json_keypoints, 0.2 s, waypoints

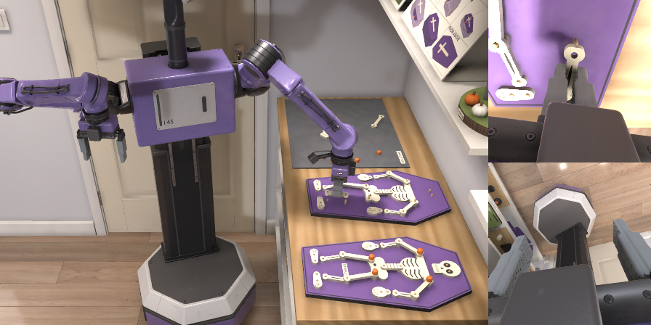R 343 -268 286, 0 0 -100, -38 -93 0, 94. L 421 423 61, 0 0 -100, 89 -45 0, 11. Base. Camera 1624 -211 1146, -78 21 -59, 27 96 -1
{"right": {"points": [342.9, -267.5, 406.4, 364.7, -214.8, 286.4, 321.5, -320.3, 286.4]}, "left": {"points": [420.7, 422.9, 180.6, 434.9, 415.9, 60.6, 407.4, 429.6, 60.5]}, "base": [0.0, 0.0, 0.000]}

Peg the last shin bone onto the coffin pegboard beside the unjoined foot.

{"right": {"points": [342.8, -267.4, 406.5, 364.6, -214.7, 286.5, 321.4, -320.3, 286.5]}, "left": {"points": [422.6, 423.3, 174.0, 431.9, 418.6, 54.0, 414.0, 427.7, 54.0]}, "base": [0.1, 0.0, 0.000]}
